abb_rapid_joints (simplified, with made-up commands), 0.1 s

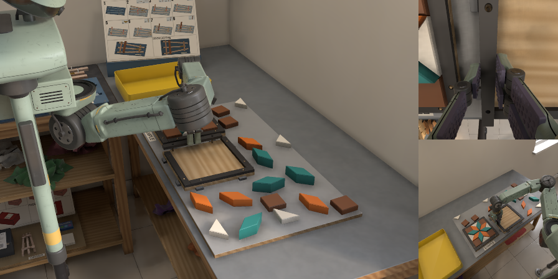R joints 48 107 -87 126 -74 82 77, 597 107 61, 0 0 -100, 0 -100 0, 18. Torso joints 619. Base. Camera 128 -1296 886, 31 81 -49, 93 -36 -1
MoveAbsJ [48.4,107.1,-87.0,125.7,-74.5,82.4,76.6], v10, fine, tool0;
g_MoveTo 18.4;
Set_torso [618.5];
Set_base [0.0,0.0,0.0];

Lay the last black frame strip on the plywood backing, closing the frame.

MoveAbsJ [48.5,107.0,-87.3,125.7,-74.8,82.3,76.5], v20, fine, tool0;
g_MoveTo 8.6;
